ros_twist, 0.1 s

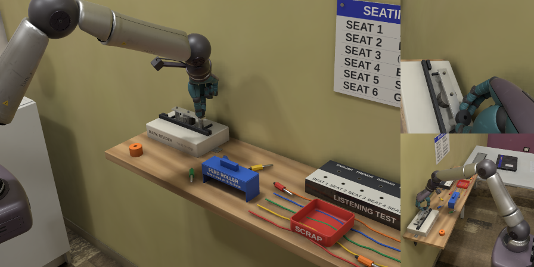R 667 -20 99, -1 -2 -100, 67 74 -2, 19, tips 16 29 124, 24 62 125, 6 63 125, -10 42 56, -22 41 51. Base. Camera -115 -1101 701, 52 72 -45, 79 -61 -8

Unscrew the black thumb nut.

twist: {linear: {x: 0.000, y: 0.000, z: 0.000}, angular: {x: 0.03, y: -0.01, z: 1.69}}
gripper: {position: 0.003}
thumb: {thumb_x: 0.000, thumb_y: 0.000, thumb_z: 0.000}
index: {index_x: 0.000, index_y: 0.000, index_z: 0.000}
middle: {middle_x: 0.000, middle_y: 0.000, middle_z: 0.000}
ring: {ring_x: 0.000, ring_y: 0.000, ring_z: 0.000}
little: {little_x: 0.000, little_y: 0.000, little_z: 0.000}
cmd_vel: {linear: {x: 0.000, y: 0.000}, angular: {z: 0.00}}
